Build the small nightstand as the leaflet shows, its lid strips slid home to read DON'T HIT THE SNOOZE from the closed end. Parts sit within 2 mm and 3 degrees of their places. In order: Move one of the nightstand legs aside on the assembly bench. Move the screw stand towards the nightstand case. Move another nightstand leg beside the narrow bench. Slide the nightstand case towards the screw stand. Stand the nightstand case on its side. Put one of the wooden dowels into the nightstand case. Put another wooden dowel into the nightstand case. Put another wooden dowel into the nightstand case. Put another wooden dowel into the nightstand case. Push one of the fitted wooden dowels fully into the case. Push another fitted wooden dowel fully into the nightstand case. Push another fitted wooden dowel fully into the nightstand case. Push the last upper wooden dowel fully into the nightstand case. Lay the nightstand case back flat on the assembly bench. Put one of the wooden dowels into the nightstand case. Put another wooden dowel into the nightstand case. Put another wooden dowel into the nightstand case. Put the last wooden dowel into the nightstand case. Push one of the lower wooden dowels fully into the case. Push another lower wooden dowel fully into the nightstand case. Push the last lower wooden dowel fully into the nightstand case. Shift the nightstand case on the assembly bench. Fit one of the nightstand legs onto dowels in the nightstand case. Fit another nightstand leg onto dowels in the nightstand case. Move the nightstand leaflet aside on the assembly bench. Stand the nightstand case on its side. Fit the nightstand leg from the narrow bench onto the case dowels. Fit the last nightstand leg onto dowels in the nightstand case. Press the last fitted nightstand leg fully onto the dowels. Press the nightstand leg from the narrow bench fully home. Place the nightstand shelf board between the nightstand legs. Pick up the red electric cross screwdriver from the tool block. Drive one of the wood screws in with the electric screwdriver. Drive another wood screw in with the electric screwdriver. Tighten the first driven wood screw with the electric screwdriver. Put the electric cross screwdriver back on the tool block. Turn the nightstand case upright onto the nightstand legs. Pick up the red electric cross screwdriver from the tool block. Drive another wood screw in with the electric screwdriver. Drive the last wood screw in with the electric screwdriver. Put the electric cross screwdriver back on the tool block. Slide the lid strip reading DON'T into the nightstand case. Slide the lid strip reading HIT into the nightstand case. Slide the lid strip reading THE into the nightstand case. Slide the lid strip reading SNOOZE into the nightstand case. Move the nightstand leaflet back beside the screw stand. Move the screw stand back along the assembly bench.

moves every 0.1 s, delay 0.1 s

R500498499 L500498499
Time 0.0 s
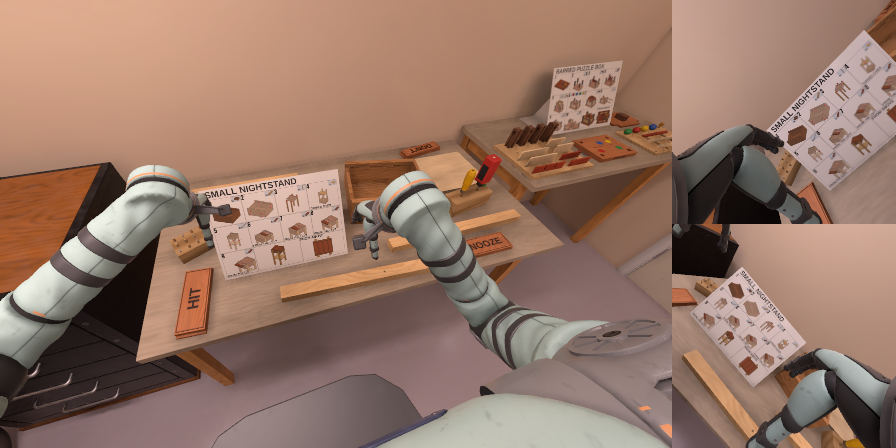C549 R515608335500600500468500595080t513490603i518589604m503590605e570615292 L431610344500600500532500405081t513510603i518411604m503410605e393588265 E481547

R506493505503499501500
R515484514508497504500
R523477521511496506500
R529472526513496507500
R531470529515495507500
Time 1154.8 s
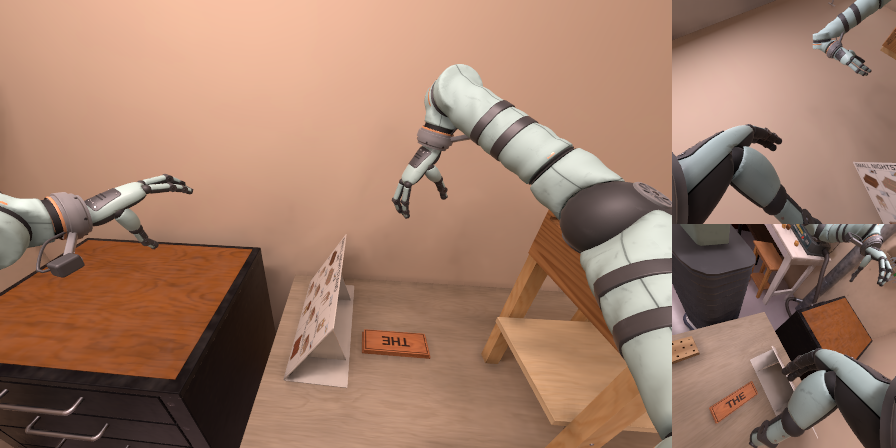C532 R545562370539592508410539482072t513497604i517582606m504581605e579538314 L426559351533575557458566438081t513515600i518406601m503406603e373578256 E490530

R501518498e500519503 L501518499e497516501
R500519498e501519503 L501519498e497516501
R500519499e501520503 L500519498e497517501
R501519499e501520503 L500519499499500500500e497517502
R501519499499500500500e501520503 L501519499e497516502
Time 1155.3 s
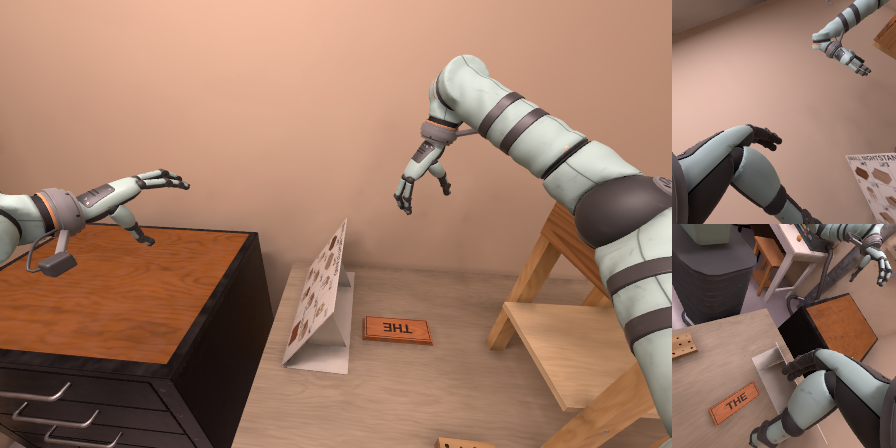C533 R545562367538592508410539482072t513497604i517582606m504581605e582537312 L427559348533575557458566437081t513515600i518406601m503406603e372575252 E490530

R501518499e501520504 L501518499e496516501
R501519498e503520503 L501518499e496516501
R501519498e504520503 L500519499e496517501
R500518498e503520504 L500518498e496516501
R501518498e503520504 L501518498e495515500
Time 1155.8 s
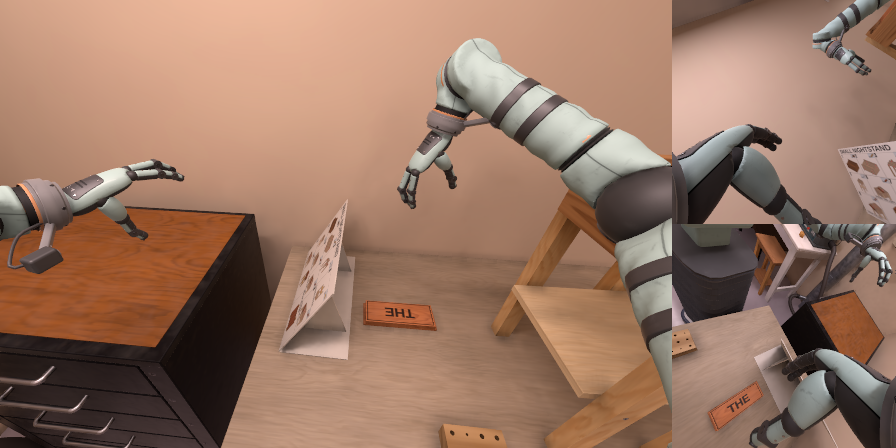C535 R546560362539592507410539482072t513497604i517582606m504581605e585535308 L427557343533576557458565437081t513515600i518406601m503406603e370571247 E490530

R501516498e503518503 L501515498e495513501
R501510498501500500500e502515503 L501510498501500500500e495511502
R500504498 L501504498e497504501
R500499497 L501499498e499499500
hold
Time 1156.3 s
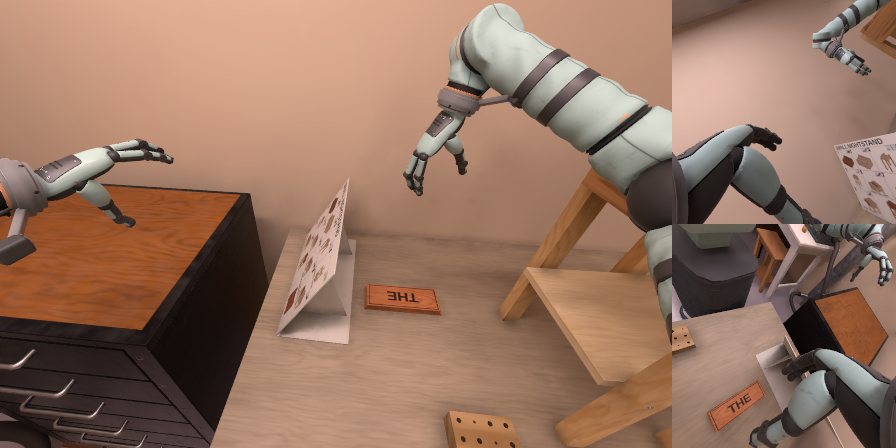C538 R547556356539592508410540483072t513497604i517582606m504581605e588533303 L429552338533575557458566438081t513515600i518406601m503406603e368565242 E490530

hold
hold
R501501501
R500505506500503501500t500495500i500505500m500506500 L500500500
R499514515501508502500t500490497i501510497m500512498
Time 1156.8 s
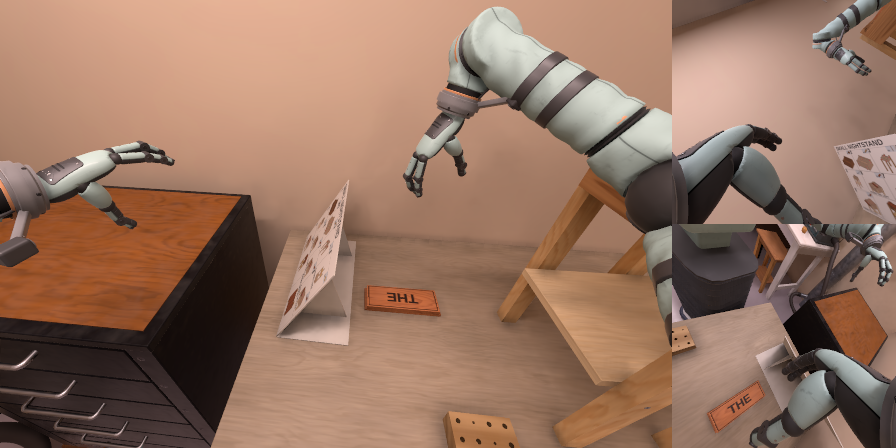C537 R547557357539592508410539483072t513497604i517582606m504581605e588533304 L429553338533575557458566438081t513515600i518406601m503406603e368565242 E490530

R499522524502513502500t500486494i500514494m500515495
R499528529503516503500t500489495
R498531530504517503500i500506497
R499532529504518503500
R500532527504518503500
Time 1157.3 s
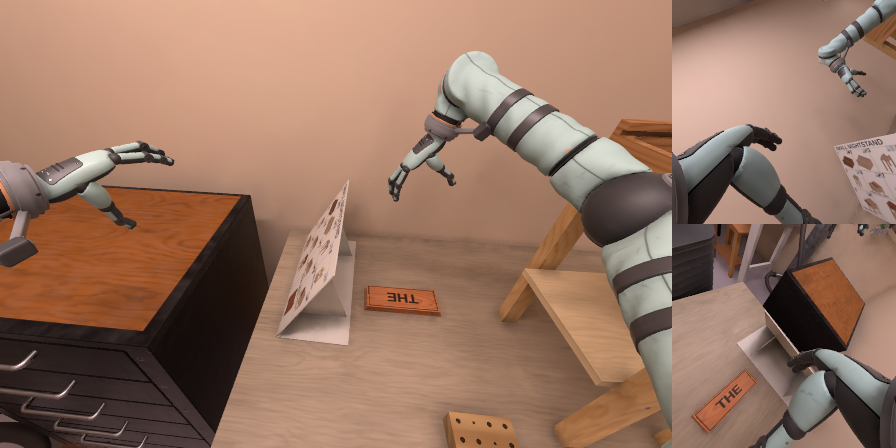C537 R546571371535594501407535509080t513482599i518597600m504597601e583541308 L428553338533575557458566438081t513515600i518406601m503406603e368565242 E490530

R500532523504518504500
R500531520504518504500
R500531519504518503500
R501532516504518503500
R502532514504518503500
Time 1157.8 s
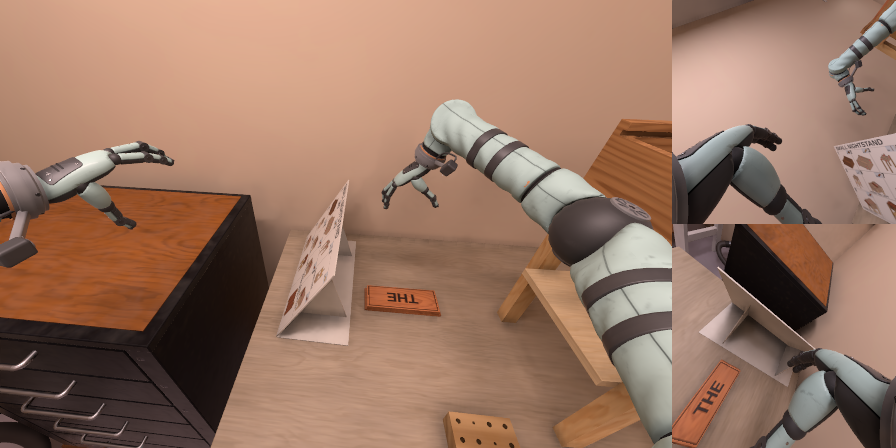C537 R545588384529596496414528542080t513481599i518597600m504598601e579550311 L428553338533575557458566438081t513515600i518406601m503406603e368565242 E490530

R502531511504518504500
R502531508504518504500
R502532506504518503500
R503531503504518503500e507513497
R503531500504518504500
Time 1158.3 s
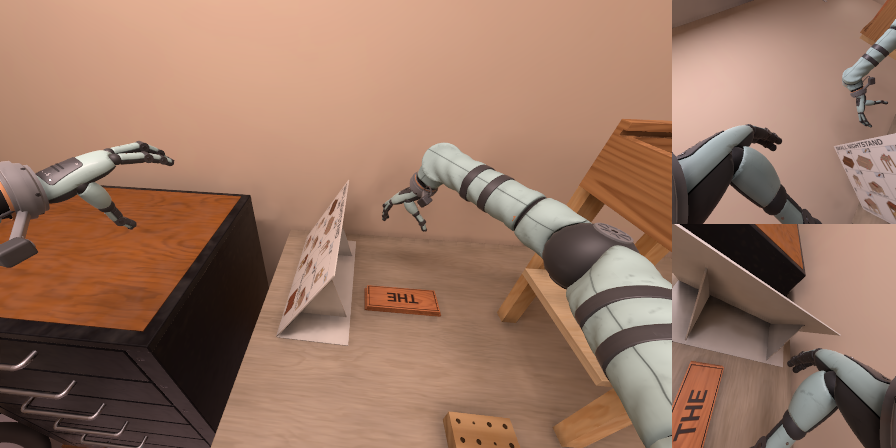C537 R546606389521598493432519571080t513481599i518597600m504598601e582559310 L428553338533575557458566438081t513515600i518406601m503406603e368565242 E490530

R504531498504518504500
R504531496503518503500
R504530493503518503500
R505530491504518504500
R506531489503518504500
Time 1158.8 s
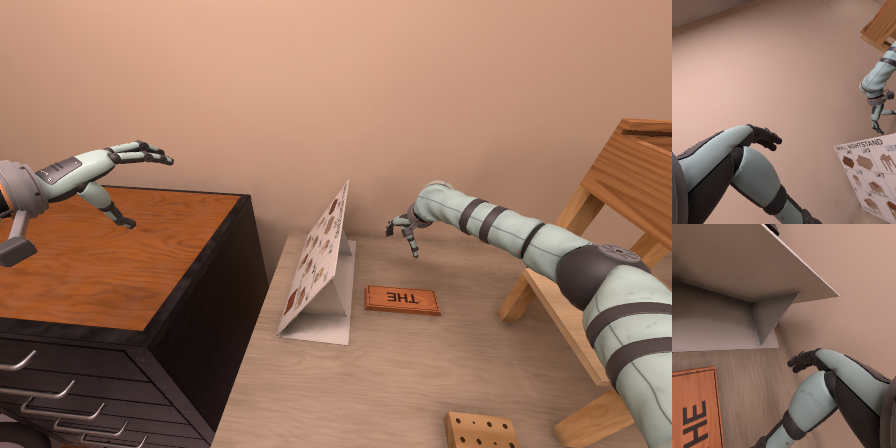C538 R548624388512599494460511591080t513481599i518597600m504598601e588566306 L428553338533575557458566438081t513515600i518406601m503406603e368565242 E490530

R506531486503517504500
R506531483503517503500
R506530481503518503500
R507530479503518504500
R507528479503517503500
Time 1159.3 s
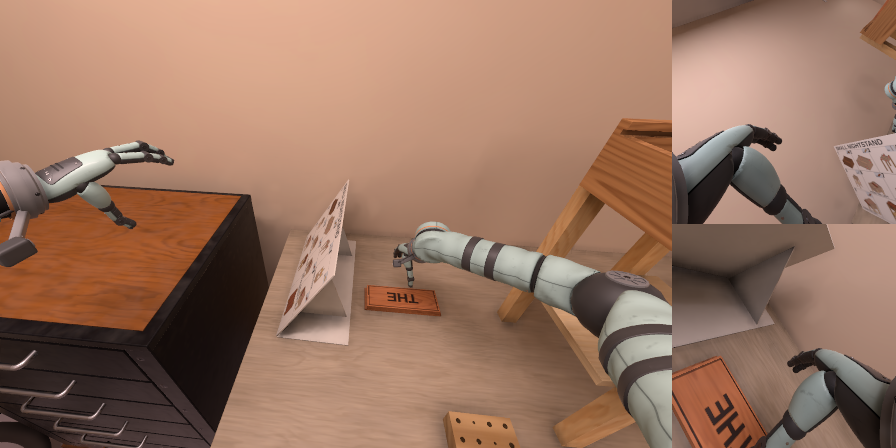C538 R551642380504600497492503600080t513481599i518597600m504598601e594573301 L428553338533575557458566438081t513515600i518406601m503406603e368565242 E490530

R505523481502514502500e504512493
R503515486501509502500
R502506493501504501500
hold
hold
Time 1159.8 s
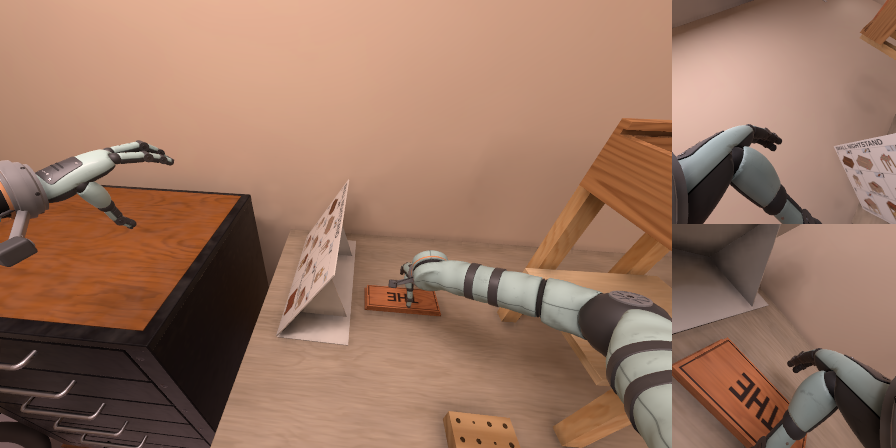C538 R552651373500600500510500600080t513481599i518597600m504598601e597579297 L428553338533575557458566438081t513515600i518406601m503406603e368565242 E490530

hold
hold
R500498499
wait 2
R500498500
R499499501
R499499501
R500498501
hold
